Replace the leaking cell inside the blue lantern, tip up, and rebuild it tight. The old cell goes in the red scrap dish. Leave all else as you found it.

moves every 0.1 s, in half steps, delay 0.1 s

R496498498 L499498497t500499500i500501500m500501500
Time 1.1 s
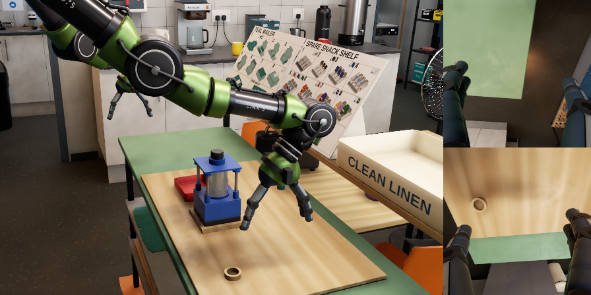C520 R529626472499600500594500533126t500425646i512574647m488574647e466541461 L415627668500600500406500467126t500575645i512426647m488426647e389552601

R496500500503502497500 L505500493500498500500t500491500i500509500m500509500
R496504505509506495500 L514504487501496498500t500488500i500512500m500512500
R489514510518516488500 L538514473503490497500t500489500i500511500m500511500
R478520516529524482500 L563522455505482493500t500489500i500511500m500511500
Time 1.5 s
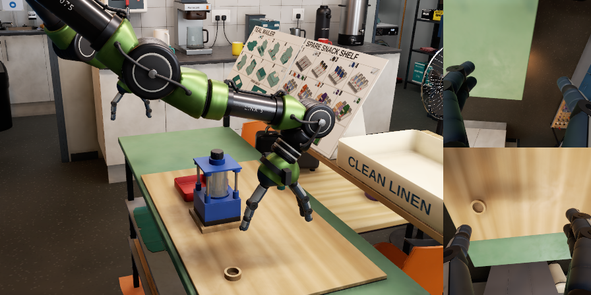C520 R529627473501600503595498531126t500425646i512574647m488574647e465542461 L417627668500600500406500465112t500565646i512436647m488436647e390552601

R458524517541534476500 L591526437506472492500t500489500i500511500m500511500
R435522513551542472500 L611526419507464490500t500489500i500511500m500511500
R413520510556546472500 L625520408507456490500t500489500i500511500m500511500
R395516507559550473500 L631512400507450490500t500489500i500511500m500511500
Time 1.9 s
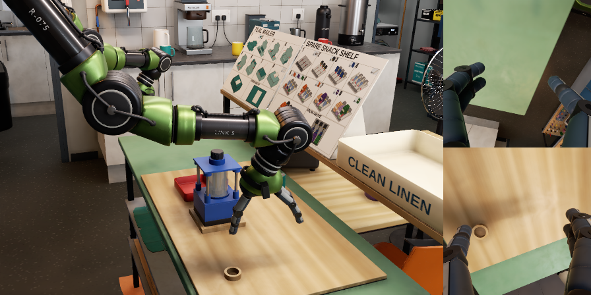C520 R522631477518595524598480509126t500425646i512574647m488574647e448557454 L433632657504600504413506450086t500552646i512449647m488449647e394552597

R383514508560550476500 L630498397507448490500t500489500i500511500m500511500
R381514514562552479500 L629486394507446490500t500489500i500511500m500511500
R384516522563552479500 L626474391504446491500t500493500i500506500m500506500
R393516530563554481500 L622462389501446492500t500488498i500509499m500509499
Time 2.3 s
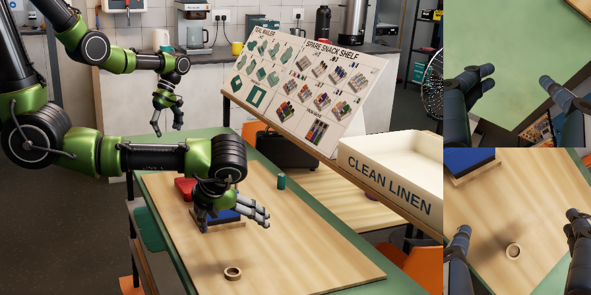C520 R504634479540579546591470471126t500425646i512574647m488574647e416570447 L456632641507599511433513427059t500538646i512462647m488462647e402552591

R403514537563554481500 L615452384499446493500t500496500i500504500m500504500
R415510541561556481500 L608444381498448495500t500489498i500509499m500509499
R422506540560556478500 L601438378496452494500t500476492i500520495m500520495
R428500536556558476500 L593432375495454496500t500502500i500500501m500500501
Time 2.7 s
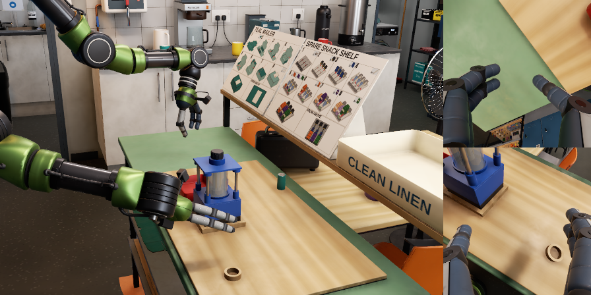C520 R489635486564555554573479435126t500425646i512574647m488574647e387571447 L476624621506599514459515410040t500528644i512471646m488471646e408553583

R432496525551558478500 L584430371495456496500i500494501m500494501
R436494512543558481500 L576428365494458498500i500490502m500490502
R447496501532548487500 L567428361494460498500
R457500493520536494500 L559430358494460499500
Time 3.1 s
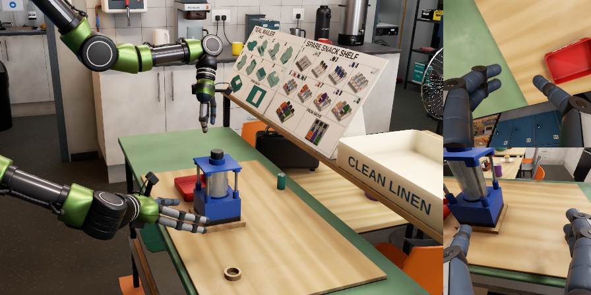C520 R478633491585532541545494411126t500425646i512574647m488574647e369567443 L490613600504599513484513402045t500531645i512470646m488470646e412553575

R473502493512522497500 L550432354494462499500
L543436351493462501500
L535440348493464501500
L528442344493464501500
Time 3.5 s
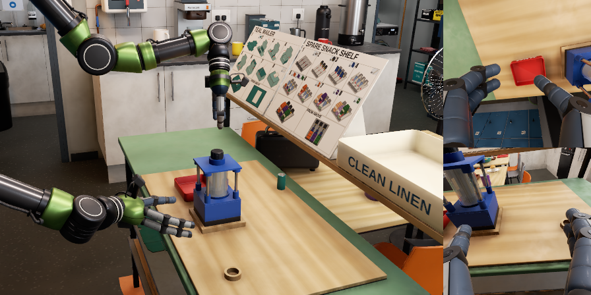C520 R474633490591528532533500406126t500425646i512574647m488574647e363565437 L499601575501599511507511401047t500532645i512469647m488469647e414554566

L521448341493464501500
L513452340493464501500
L509458338493466501500
L505464337494466499500
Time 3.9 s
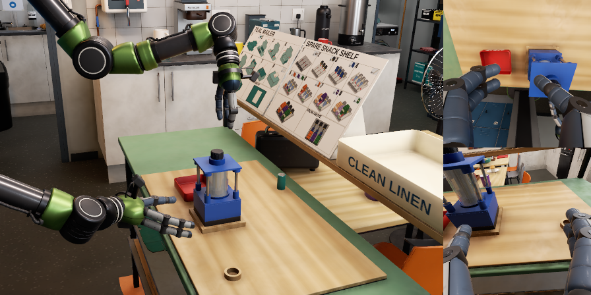C520 R474633490591527532533500406126t500425646i512574647m488574647e363565437 L504593548498600507527507404047t500532645i512469647m488469647e416554556

L500470334494466498500
L495476335493466497500
L491482344493468495500
L490488361493472495500
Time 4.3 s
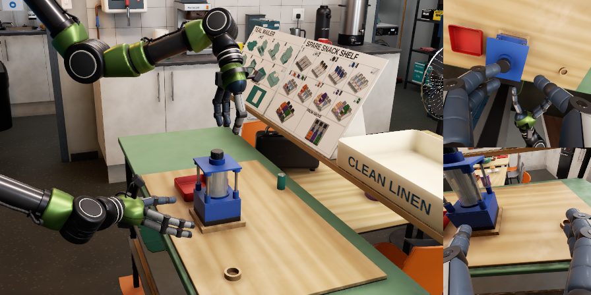C520 R474633490591527532533500406126t500425646i512574647m488574647e364565437 L504588519497600503546504411047t500532645i512469647m488469647e415554545

L491492389495478496500
L492496423495484496500
R497498501 L494498454
hold
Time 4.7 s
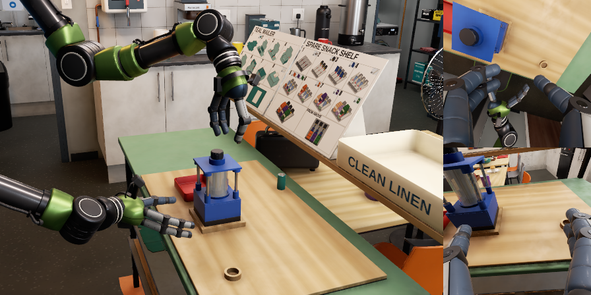C520 R474633489591527532533500406126t500425646i512574647m488574647e364565437 L504587501499600501557501418047t500532645i512469647m488469647e414554537

L496498494
hold
hold
hold
hold
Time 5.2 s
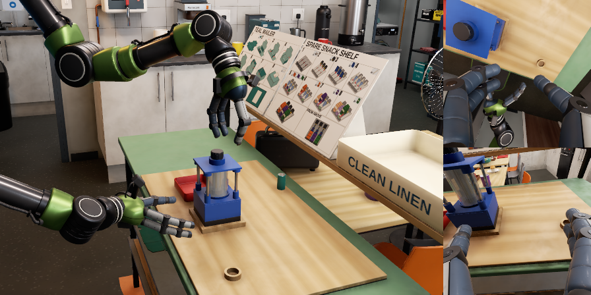C520 R474633489591527532533500406126t500425646i512574647m488574647e363565437 L503587499500600500558500418047t500532645i512469647m488469647e413555536

R496498500 L495498502
hold
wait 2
B500502500
R497498501 B501511501
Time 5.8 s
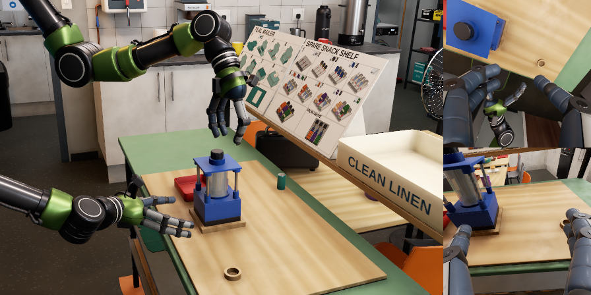C520 R474633489591527532533500406126t500425646i512574647m488574647e363565437 L503587499500600500558500418047t500532645i512469647m488469647e413555536

B503525501
B505539502
B506548503
B506548503
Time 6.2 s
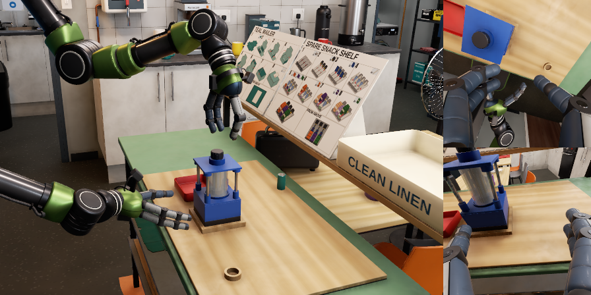C520 R471633501591527532534501406126t500425646i512574647m488574647e361565446 L500587511500600501558501419047t500532645i512469647m488469647e410555546

B505541502
B503527501
hold
hold
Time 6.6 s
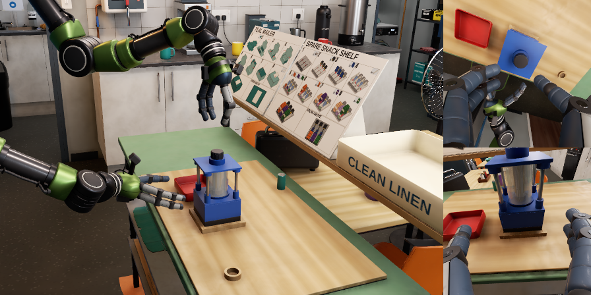C520 R467633521591527532534499406126t500425646i512574647m488574647e357565464 L496587532500600499559499419047t500532645i512469647m488469647e406555564

hold
hold
hold
hold
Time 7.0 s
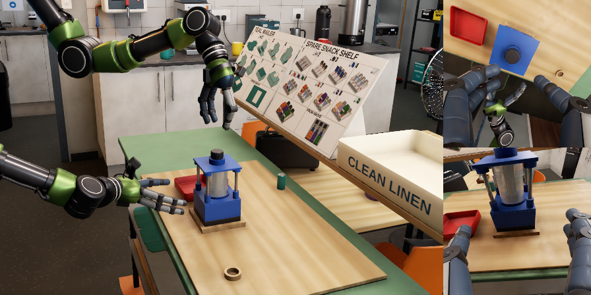C520 R468633516590527533534501406126t500425646i512574647m488574647e357565464 L497587525500600501558501419047t500532645i512469647m488469647e406555563

hold
hold
hold
L499498493
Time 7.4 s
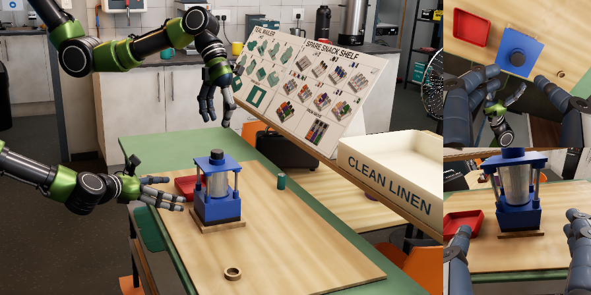C520 R468633518590527533534500406126t500425646i512574647m488574647e357565464 L497587529500600500559500419047t500532645i512469647m488469647e406555564

hold
hold
hold
L496502505500508500500
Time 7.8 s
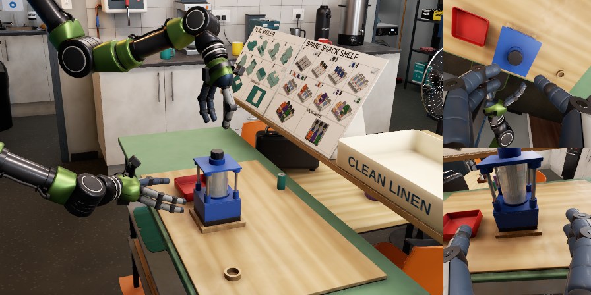C520 R468633517590527533534500406126t500425646i512574647m488574647e357565464 L497587527500600500558500419047t500532645i512469647m488469647e406555563

L497508503500520500500
L497518501500540500500
L499528502498558499500
L500536504498574499500
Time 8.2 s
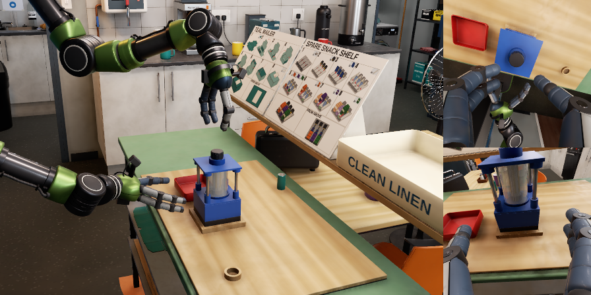C520 R468633518590527533534500406126t500425646i512574647m488574647e357565464 L497589528500600500546501411047t500532645i512469647m488469647e407554564

L500540504498582499500
L498542504498588499500
L498540506498588499500
L498538504498590499500
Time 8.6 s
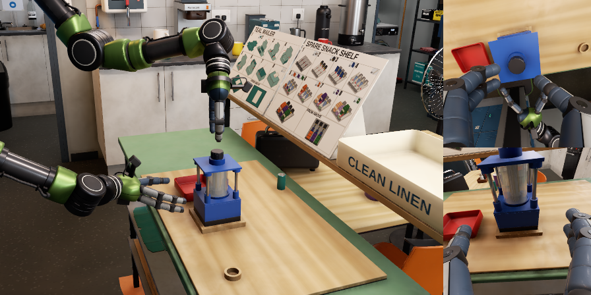C520 R468633518590527533534500406126t500425646i512574647m488574647e357565464 L497596529500600500499500400047t500532645i512469647m488469647e412551565

L497538503500590500500
L497536501500590500500
L496534500500588500500
L496530500500584500500
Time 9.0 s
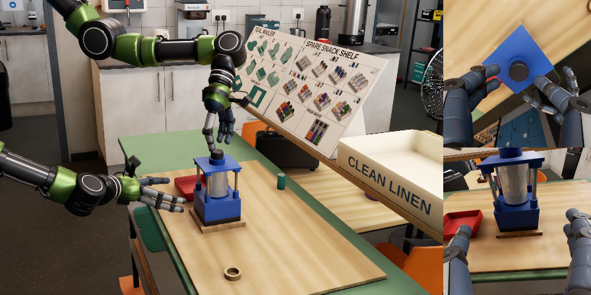C520 R468633518590527533534500406126t500425646i512574647m488574647e357565464 L497603529500600500449500414047t500532645i512469647m488469647e420543563

L497528501500578500500
L497520501500560500500
L496514500500542500500
L493506501500524500500
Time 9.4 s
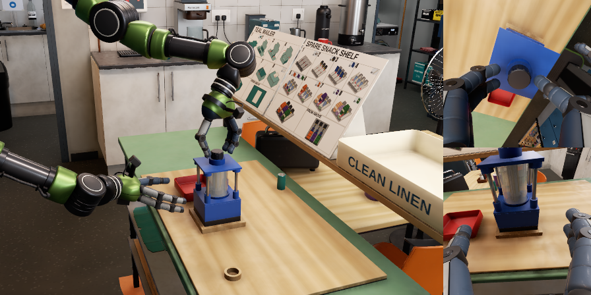C520 R468633517590527533534500406126t500425646i512574647m488574647e357565464 L497608529500600500418500443047t500532645i512469647m488469647e429531559

hold
hold
hold
L497498501
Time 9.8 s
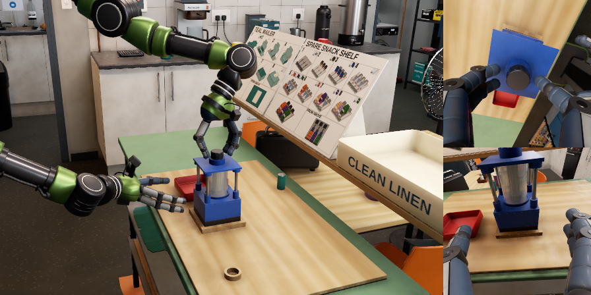C520 R468633518590527533534500406126t500425646i512574647m488574647e357565464 L497609529500600500414500449047t500532645i512469647m488469647e432527558

hold
hold
hold
L496498500t500492500i500508500m500508500
L494498498t500489500i500512500m500512500
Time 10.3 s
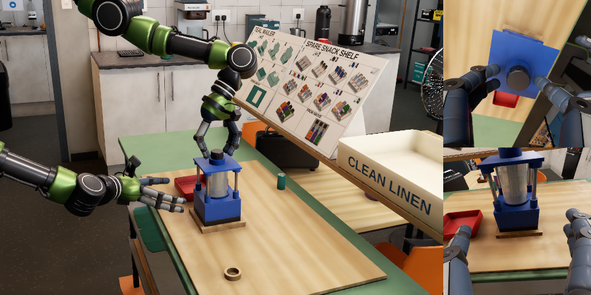C520 R468633517590527533534500406126t500425646i512574647m488574647e357565464 L497609529500600500414500449047t500532645i512469647m488469647e432527558

Lt500489500i500512500m500512500
Lt500498500i500502500m500502500
L496498500500498500500t500491497i500506498m500506498
Lt500480491i500514494m500514494
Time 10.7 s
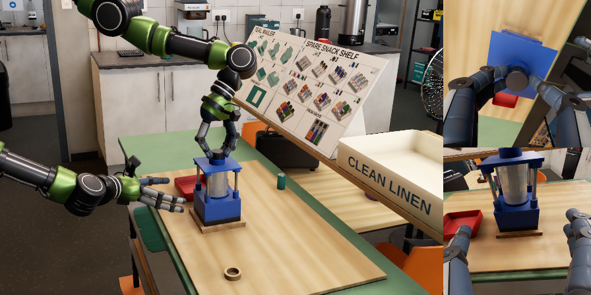C520 R468633518590527533534500406126t500425646i512574647m488574647e357565464 L497609528500600500414500449027t500523645i512480647m488479647e432527558

Lt500474487i500520492m500520492
L497496503500496500500i500517493m500520492
L497494503500494500500t500475489i500518493m500522492
L497494503498488499500
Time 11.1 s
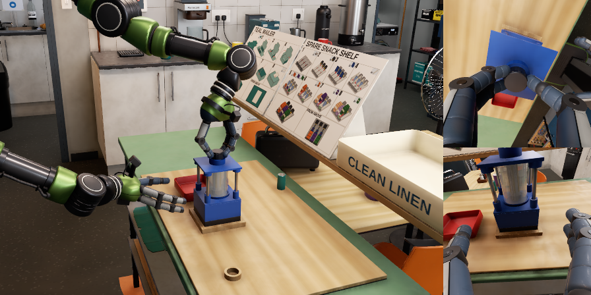C520 R468633517590527533534500406126t500425646i512574647m488574647e357565464 L497609528500600500414500448021t500519643i512483645m488480646e431528558

L497494501498466499500
L497494501497442501500
L497494503499414502500
L497494503500392500500
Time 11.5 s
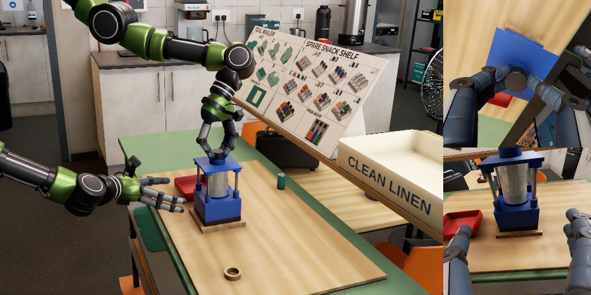C520 R468633517590527533534500406126t500425646i512574647m488574647e357565464 L497609528500600500425500434021t500519644i512483645m488481646e428533560

L497496501498380499500
L496496500498376499500
L497494501498374499500
L496494500498374499500
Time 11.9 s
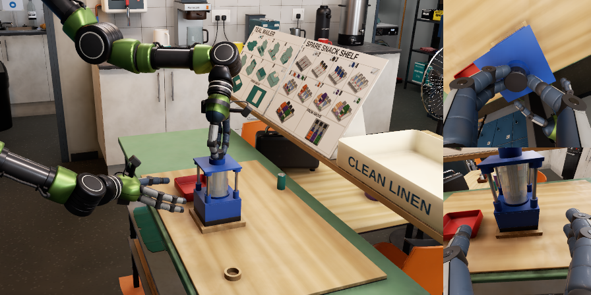C520 R468633518590527533534500406126t500425646i512574647m488574647e357565464 L497609528500600501481501402021t500519644i512483645m488481646e416547564

L496496500498374499500
L496496500499374497500
L496496500499374497500
L498496499500382496500
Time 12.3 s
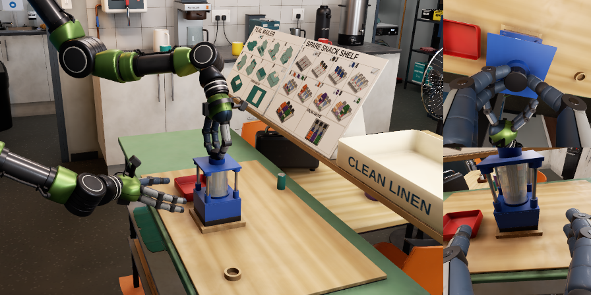C520 R468633518590527533534500406126t500425646i512574647m488574647e357565464 L497609529498600501552501415021t500519644i512483645m488480646e405556565

L500496500500416496500
L500496500
hold
L498496499501496498500
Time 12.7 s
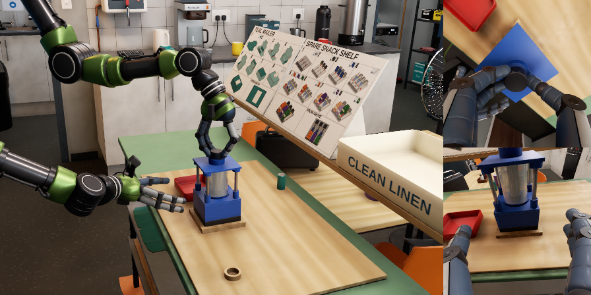C520 R468633518590527533534500406126t500425646i512574647m488574647e357565464 L497609529499600499588501453021t500519644i512483645m488480646e399559563

hold
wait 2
Lt500487495i500509497m500512496
Lt500501500i500501500m500501500
Lt500501500i500499500m500499500
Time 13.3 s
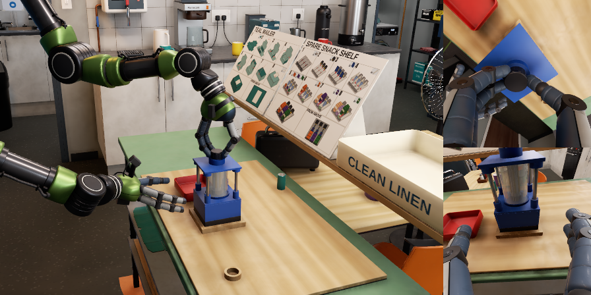C520 R468633518590527533534500406126t500425646i512574647m488574647e357565464 L497609528499600500589500455022t500520644i512483645m488480646e399559563

Lt500502500i500497500m500497500
L496496500500504500500t500502500i500497500m500497500
L496498500500512500500
L497498501500534500500
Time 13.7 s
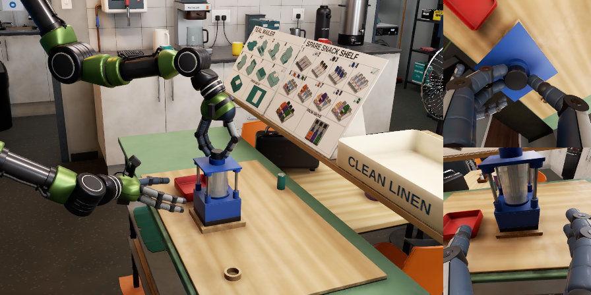C520 R468633518590527533534500406126t500425646i512574647m488574647e357565464 L497609528500600500589500454029t500523644i512479646m488477646e399559563

L497500501500558500500m500499500
L497500501500586500500
L497500501500608500500t500499500
L497498501498620499500t500500499i500498500m500499500
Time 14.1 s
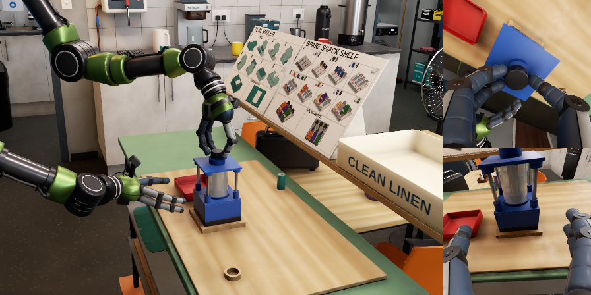C520 R468633518590527533534500406126t500425646i512574647m488574647e358565464 L497609528499600501566501425030t500524644i512478646m488476646e401558564

L498496499496626498500t500500499
L497496501496626498500t500501500
L498496499497626501500t500500501
L497496501499626502500
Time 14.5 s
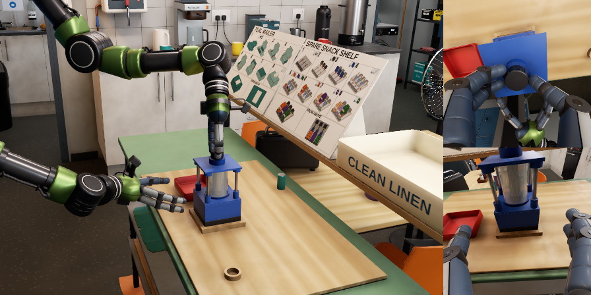C520 R468633518590527533534500406126t500425646i512574647m488574647e358565464 L497609528500600501499501400032t500524644i512477646m488475646e411552565

L497496501499626502500t500501501i500499500
L497496501497624501500i500498500m500499500
L496496500497618501500t500502500
L496496500499586502500
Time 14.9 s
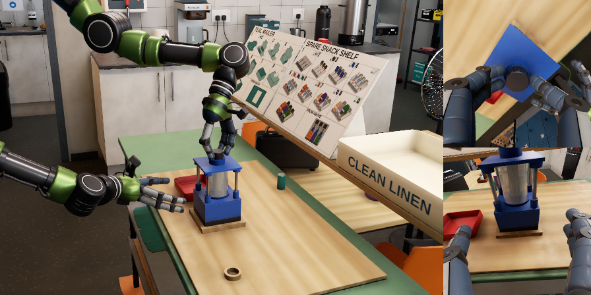C520 R468633518590527533534500406126t500425646i512574647m488574647e357565464 L497609529500600500432500427033t500525645i512475646m488475646e424538561

L494496499500548500500t500501500
L494496499500518500500
hold
hold
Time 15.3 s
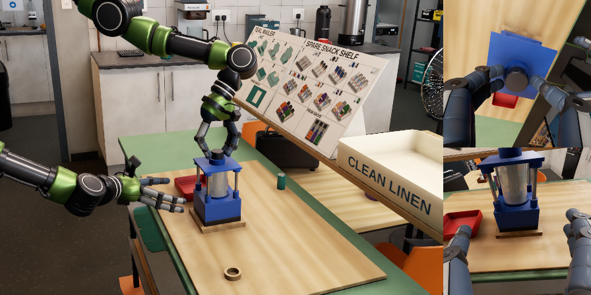C520 R468633517590527533534500406126t500425646i512574647m488574647e357565464 L497609528500600500414500450035t500526645i512475646m488474646e432527558

hold
L497498503500498500500t500496500i500504500m500505500
hold
L495498502500496500500
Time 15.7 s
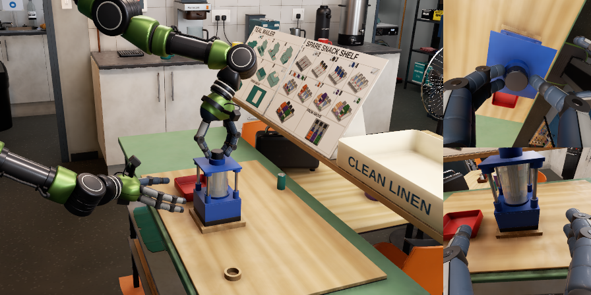C520 R468633518590527533534500406126t500425646i512574647m488574647e357565464 L497609528500600500414500449031t500525645i512476646m488476646e432527558

L495498502500490500500t500497500i500504500m500503500
L495498502500468500500t500496499i500502500m500503499
L497498501500442500500t500489496i500507498m500508497
L497498501500414500500t500483493i500512496m500513495
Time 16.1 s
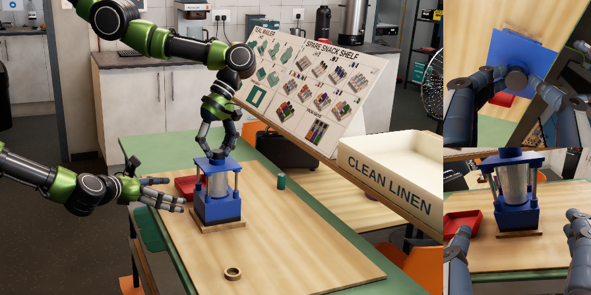C520 R468633517590527533534500406126t500425646i512574647m488574647e357565464 L497609528500600500420500440025t500522645i512479646m488480646e430530559

L497498501500392500500
L497496503498380499500t500483494i500513496m500513496
L497496503498374499500t500484494i500512496
L497496503498374499500
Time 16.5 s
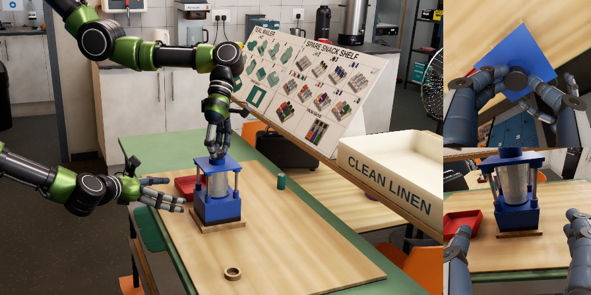C520 R468633517590527533534500406126t500425646i512574647m488574647e357565464 L497609528500600501470501405022t500520644i512481645m488482645e420544563

L497496501498372499500
L497496501498372499500
L497496501499372497500
L497496501501374498500
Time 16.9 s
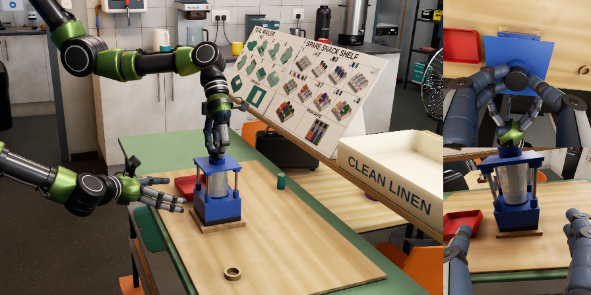C520 R468633518590527533534500406126t500425646i512574647m488574647e357565464 L497609529499600500543501410022t500520644i512481645m488482645e407555565

L498496499501380498500
L498496499499414497500
hold
hold
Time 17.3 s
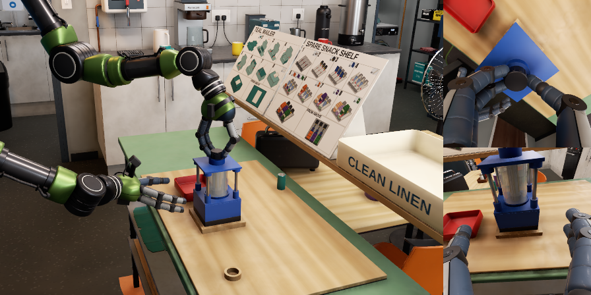C520 R468633518590527533534500406126t500425646i512574647m488574647e357565464 L497609528499600499588500452022t500520644i512481645m488482646e400559563

hold
Lt500486495i500510497m500510497
Lt500489497i500508498m500507498
L496496500501502498500t500495499i500504499m500504499
L496496500501504498500t500499500i500501500m500501500
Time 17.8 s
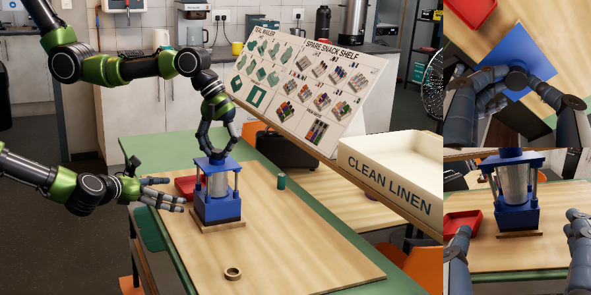C520 R468633518590527533534500406126t500425646i512574647m488574647e357565464 L497609529500600499589500455023t500520644i512481646m488481646e399559563

L496496500500520500500t500501500i500499500m500499500
L497498501500544500500t500502500i500498500m500497500
L497498501500574500500t500502499i500497499
L497498501500598500500
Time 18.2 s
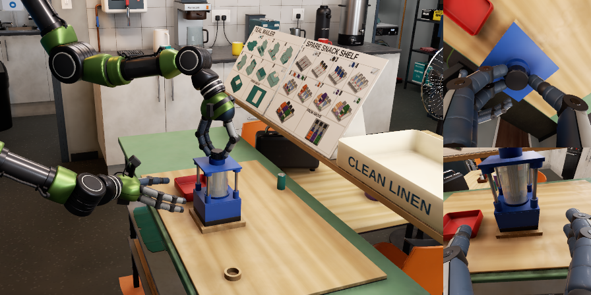C520 R468633518590527533534500406126t500425646i512574647m488574647e357565464 L497609528500600500581500441028t500523645i512479646m488479646e400559563

L497498501500614500500m500498500
L497498501498624499500i500499500m500499500
L497498501498626499500
L498498499497628501500i500499501m500498500
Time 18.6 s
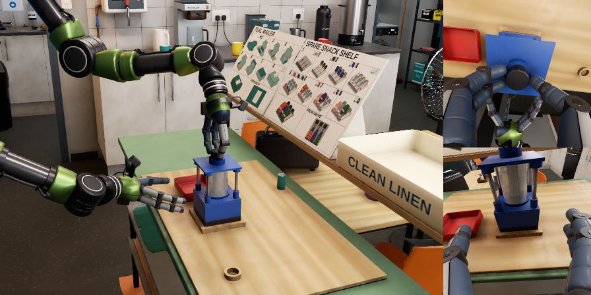C520 R468633518590527533534500406126t500425646i512574647m488574647e358565464 L497609529500600501528501404030t500524644i512477645m488478646e406555565

L498496499497628501500
L498496499497628501500t500501501i500499501m500498500
L497496501497626501500t500502501i500499500m500498500
L496496500499626502500i500499500
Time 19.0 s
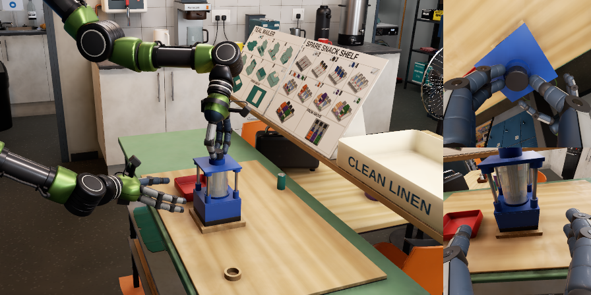C520 R468633518590527533534500406126t500425646i512574647m488574647e357565464 L497609528500600500454501411033t500525645i512476646m488476646e419544563

L496496500499604502500i500499500
L494494499499566502500
Lt500501500
Li500499500
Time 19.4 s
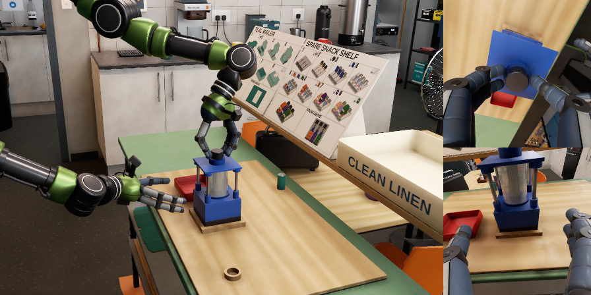C520 R468633517590527533534500406126t500425646i512574647m488574647e357565464 L497609528500600500415500448035t500526645i512475646m488474646e431528558

hold
hold
L497498503500498500500t500497500i500503500m500503500
Lt500496500i500504500m500504500
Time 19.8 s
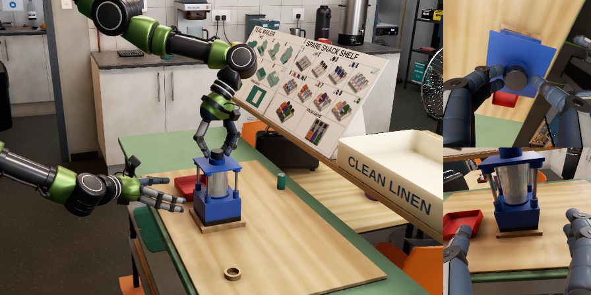C520 R468633518590527533534500406126t500425646i512574647m488574647e357565464 L496609528499600500414499450036t500527645i512474646m488474646e432527558

L497498501500496500500
L496498500500490500500t500496500i500504500m500504500
L495498502501468498500t500498500i500501500m500501500
L497498503501442498500t500493498i500505499m500505499
